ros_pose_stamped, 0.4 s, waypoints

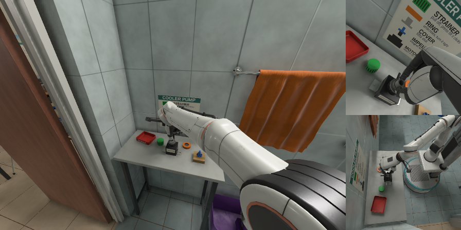R 604 280 114, 4 0 -100, 100 -4 4, 8, tips 21 45 177, 22 86 178, 9 62 104, -14 57 93, -30 56 84. Camera 31 174 586, 87 16 -46, 18 -98 0
pose: {position: {x: 0.6042, y: 0.2804, z: 0.1136}, orientation: {x: 0.722, y: 0.692, z: 0.017, w: 0.013}}
gripper: {position: 0.0079}
thumb: {thumb_x: 0.0214, thumb_y: 0.0447, thumb_z: 0.1766}
index: {index_x: 0.0221, index_y: 0.0860, index_z: 0.1778}
middle: {middle_x: 0.0089, middle_y: 0.0619, middle_z: 0.1044}
ring: {ring_x: -0.0139, ring_y: 0.0572, ring_z: 0.0927}
little: {little_x: -0.0304, little_y: 0.0557, little_z: 0.0838}

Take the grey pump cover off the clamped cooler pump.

pose: {position: {x: 0.6041, y: 0.2812, z: 0.1184}, orientation: {x: 0.722, y: 0.691, z: 0.017, w: 0.013}}
gripper: {position: 0.0000}
thumb: {thumb_x: 0.0224, thumb_y: 0.0567, thumb_z: 0.1736}
index: {index_x: 0.0241, index_y: 0.0743, index_z: 0.1746}
middle: {middle_x: 0.0090, middle_y: 0.0615, middle_z: 0.0960}
ring: {ring_x: -0.0138, ring_y: 0.0572, ring_z: 0.0860}
little: {little_x: -0.0290, little_y: 0.0573, little_z: 0.0782}
